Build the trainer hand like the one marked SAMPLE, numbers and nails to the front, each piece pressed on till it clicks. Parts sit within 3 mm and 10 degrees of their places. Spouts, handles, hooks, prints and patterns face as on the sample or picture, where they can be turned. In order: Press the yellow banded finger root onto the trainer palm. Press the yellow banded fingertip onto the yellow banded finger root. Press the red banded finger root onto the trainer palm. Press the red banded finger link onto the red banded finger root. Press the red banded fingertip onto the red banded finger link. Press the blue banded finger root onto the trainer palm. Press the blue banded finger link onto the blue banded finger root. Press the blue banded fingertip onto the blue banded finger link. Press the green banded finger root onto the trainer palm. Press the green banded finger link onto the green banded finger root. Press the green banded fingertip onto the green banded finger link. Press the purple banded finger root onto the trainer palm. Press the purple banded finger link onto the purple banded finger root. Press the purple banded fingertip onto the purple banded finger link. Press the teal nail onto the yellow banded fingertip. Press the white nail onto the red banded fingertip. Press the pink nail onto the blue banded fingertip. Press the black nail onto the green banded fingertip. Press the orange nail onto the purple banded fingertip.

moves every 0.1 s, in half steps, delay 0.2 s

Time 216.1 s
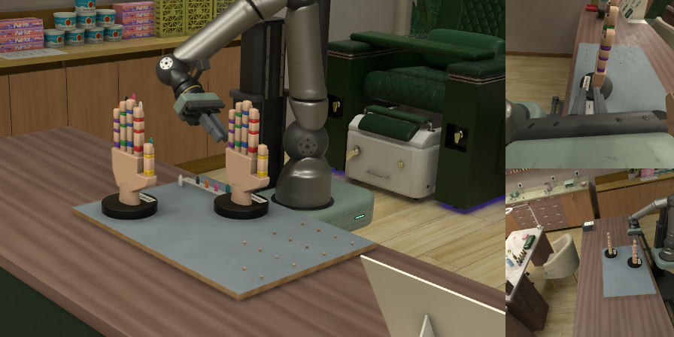C518 R488633709555557439433488427013e529552765

R508536503527490528500
R506534502527490528500
R507534500525490527500
R507534500526490525500e528502493
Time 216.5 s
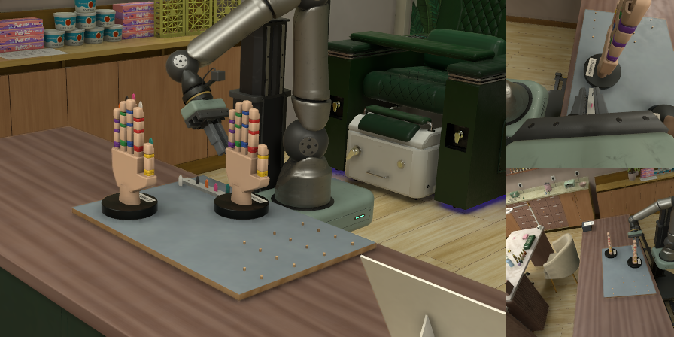C518 R490641710545578456441490420013e536552764

R507532500526490525500e524502491
R503532502525490524500
R502532501524490521500
R502528501516494515500
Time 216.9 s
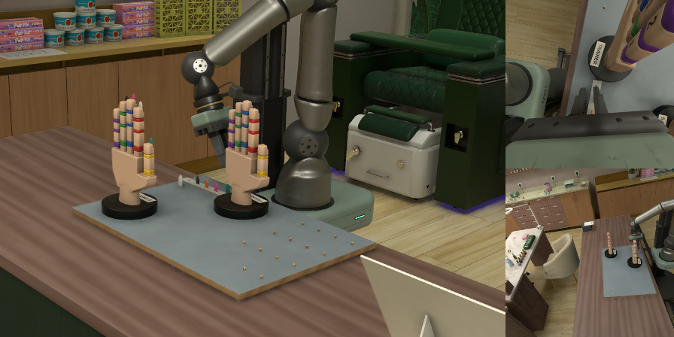C518 R491649710531592476449495414013e542552763

R502524501507498508500
R499514502
R500506500
R500502500
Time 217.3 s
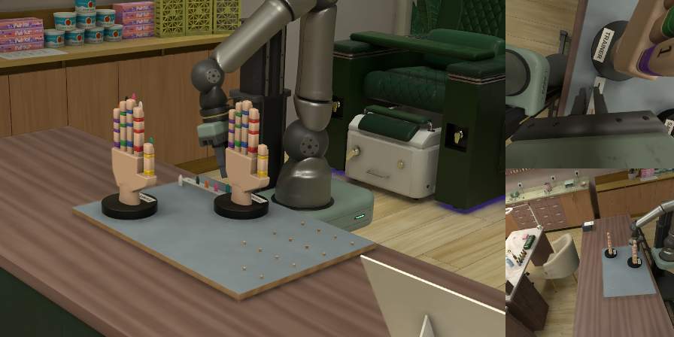C518 R491654710523596487452500412013e542552763

hold
hold
hold
R499504502502506501500
R496510502502510501500
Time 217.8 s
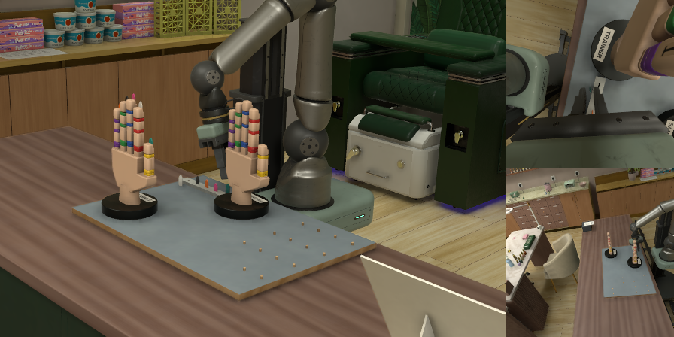C518 R491655710523596487452500412013e541552763

R497516500500508500500
R499520502500506500500
R502522501
R500518500
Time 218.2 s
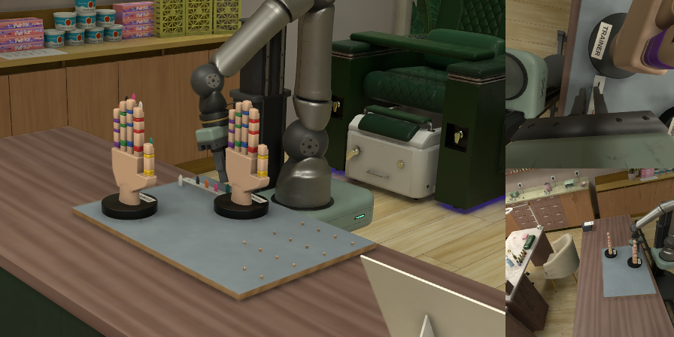C518 R491658711522597486447500415013e540552762

R498510499
hold
hold
R502500501500500500487
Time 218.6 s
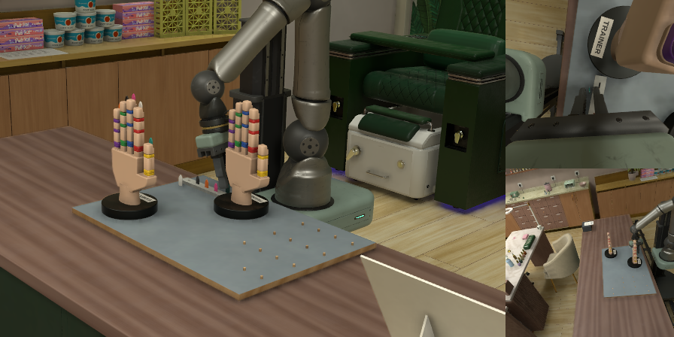C518 R491661711522597486446500416013e538552762

hold
R500500500
hold
hold
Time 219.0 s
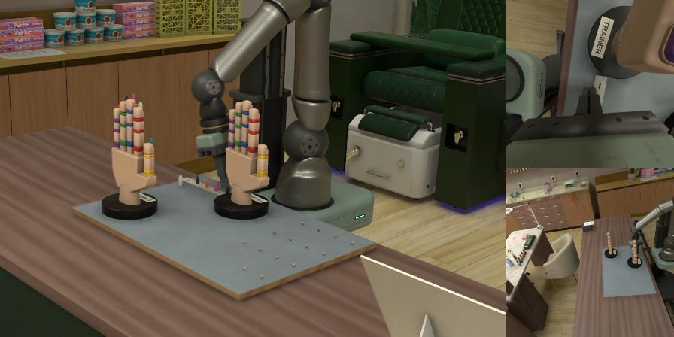C518 R491661711522597486446500416001e538552762

hold
R500478500
R493456500
R470454497500496500500
R444466495500494500500
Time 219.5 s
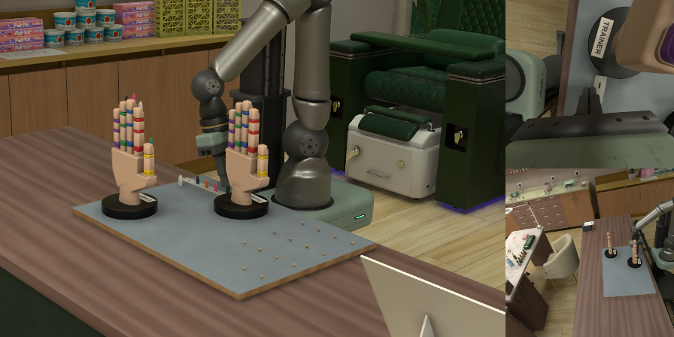C518 R491659711522597486446500416001e539552762

R425492493500492500500
R422518494500492500500
R444532495500494500500
R475532496
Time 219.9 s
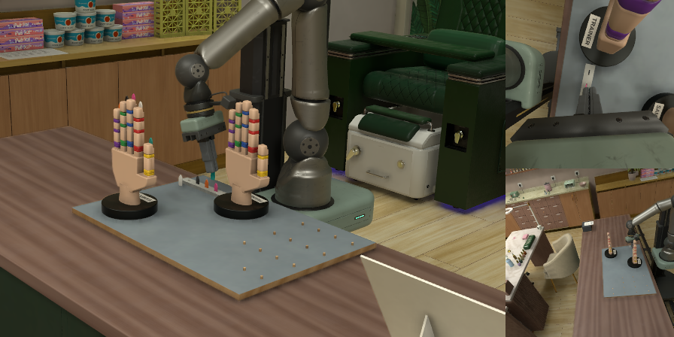C518 R480652710522597487450500413001e532552762

R494526498
R499522502
R500514500
R500508500
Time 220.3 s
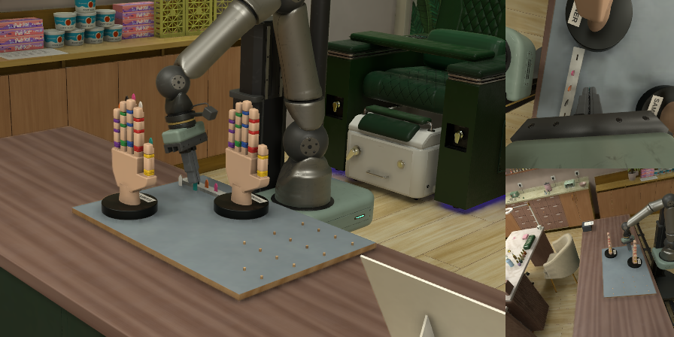C518 R472658709523597488453500412001e521554760

R500504500
hold
hold
R500500500500500500510
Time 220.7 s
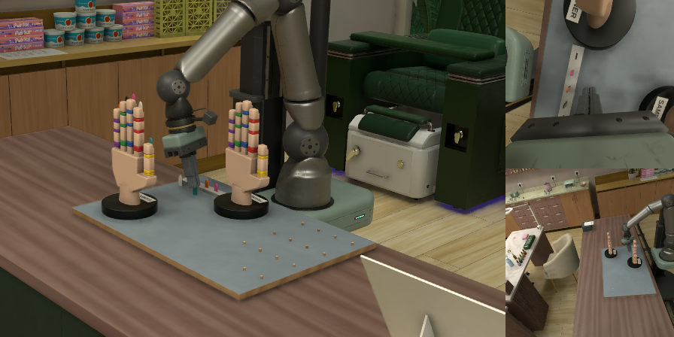C518 R472661709522597488452500412001e520554760

R500500500500500500509
hold
hold
hold
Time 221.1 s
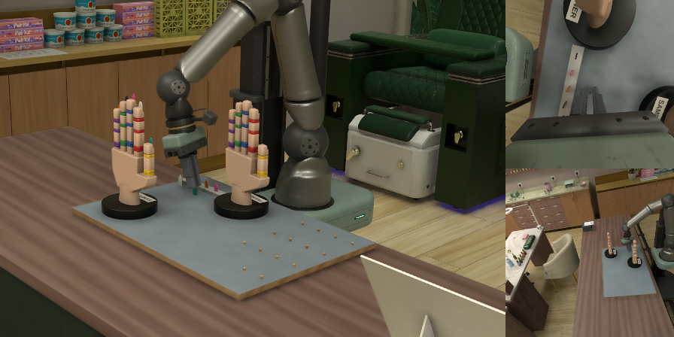C518 R472661709522597488452500412010e520554760

hold
R500486500502500501500
R500472500502500504500
R499466502506500512500
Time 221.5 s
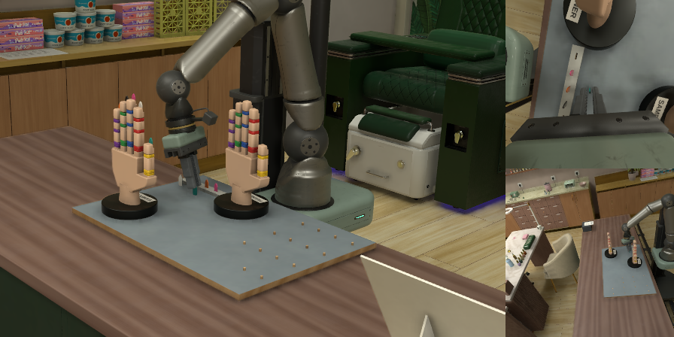C518 R472660709522597488452500412010e520554760

R499466502511500521503
R501476498513500525500
R501490498515500524500
R501506498511500516500
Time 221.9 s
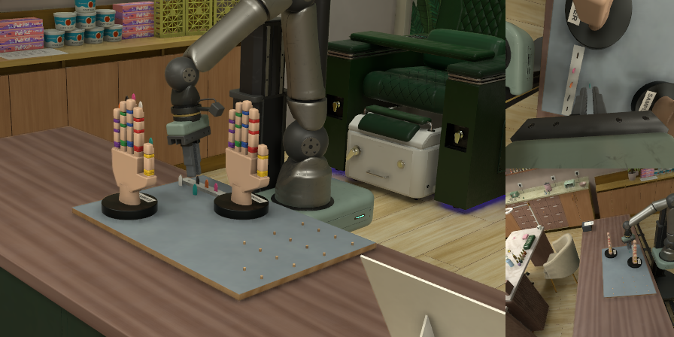C518 R471653709510599494452500412010e528553761

R500516500504500508500
R500514500
R500508500
hold
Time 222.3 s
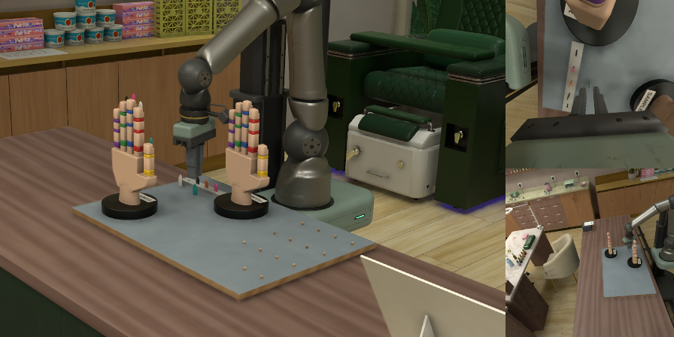C518 R472655709500600500452500412013e532552761

hold
hold
R500504500502506501500
R503510500502512501500
R503516500499512502500
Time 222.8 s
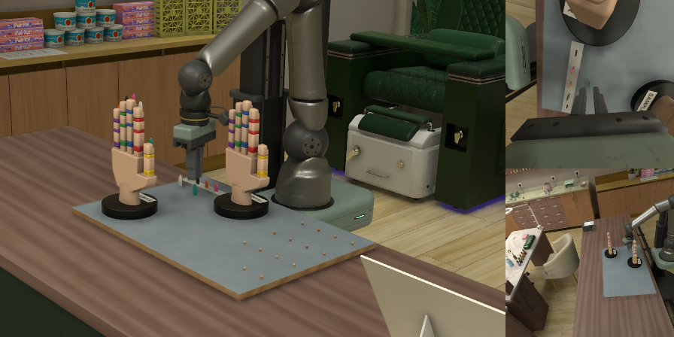C518 R472655709500600500452500412013e531552761

R500520500
R500522500500502500500
R500520500
R500510500
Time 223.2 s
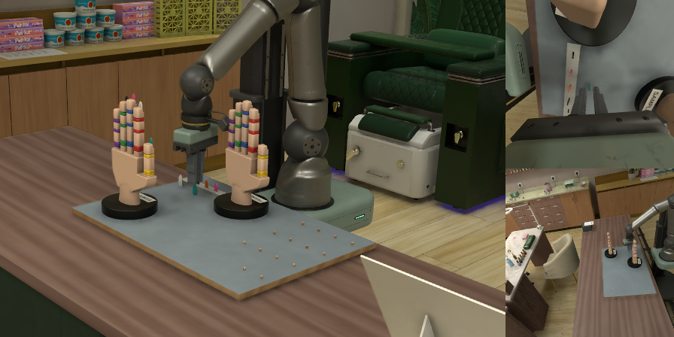C518 R472658709499600500446500416013e530552760

hold
hold
R500500500500500500487
hold
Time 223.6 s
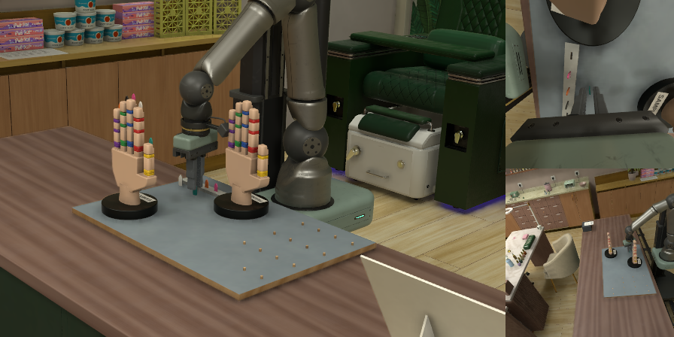C518 R472661709499600500446500416013e528553760

hold
hold
hold
hold
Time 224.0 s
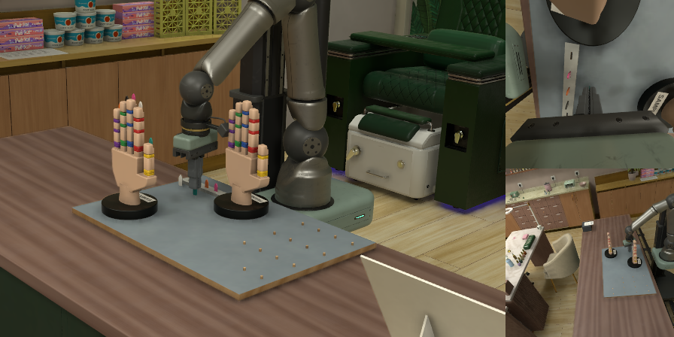C518 R472661709499600500446500416001e528553760

R500484497
R498464493500502500500
R494448475500506500500
R489440454500508500500
R490440437500510500500
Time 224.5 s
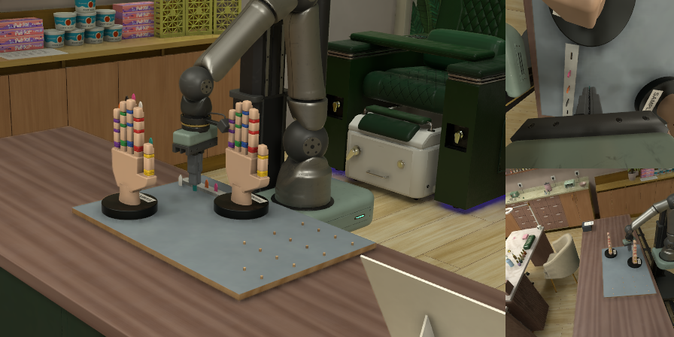C518 R472657708499600500445500416001e530552760

R494442425500512500500
R499444419500512500500e458508486
R507446418500510500500
R518446423500512500500
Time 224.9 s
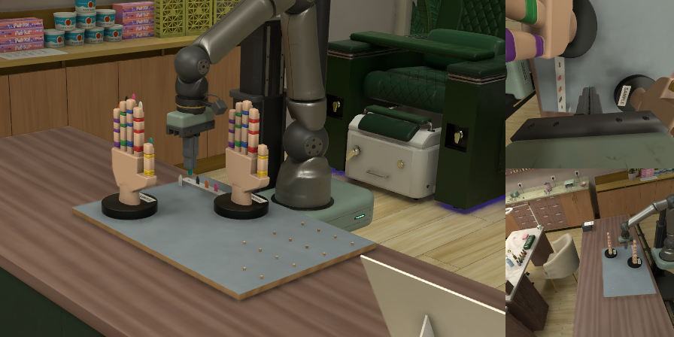C518 R470644695499600500439500421001e527553758

R534446425500512500500
R547448435500512500500
R559450445500510500500
R571452459498510499500
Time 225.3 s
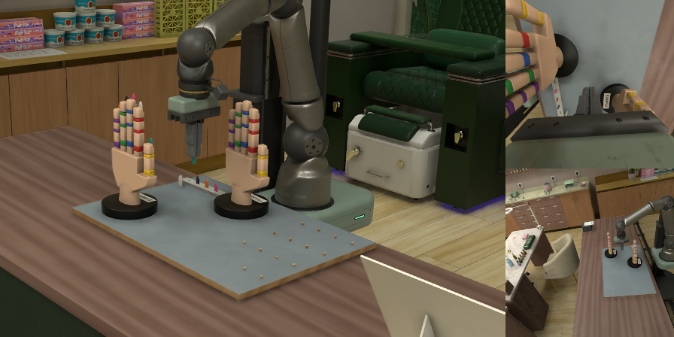C518 R474631678499600501432500427001e519555754

R581456473498512499500
R588462489500512500500
R590468503500512500500
R585478517500510500500
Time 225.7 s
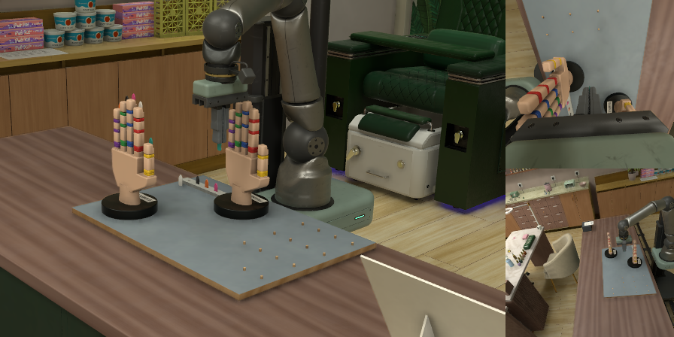C518 R489621668500600501426500433001e523555752

R575490524500510500500
R549502522
R520510513501502498500
R504510505
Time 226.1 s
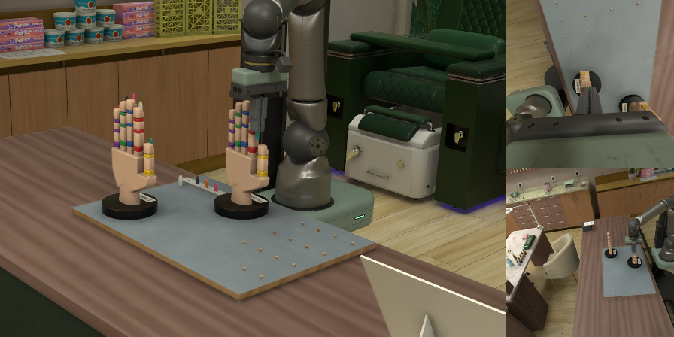C518 R508616671499600501420500440001e535553757

R502508501
hold
R500502500
hold
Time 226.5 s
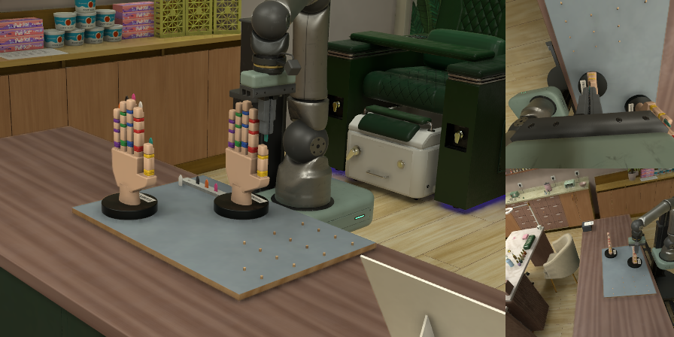C518 R511617673500600501420500440001e537552759

hold
R498504499
R497510500499502502500
R499514502
R500516500
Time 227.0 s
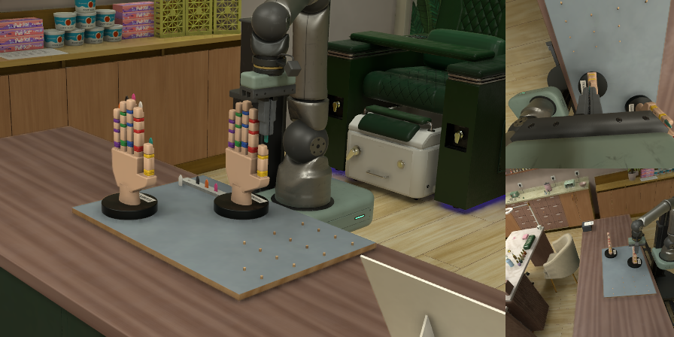C518 R511618673500600501420500440001e537552758

R498520499
R500520500
R502520501
R500522500
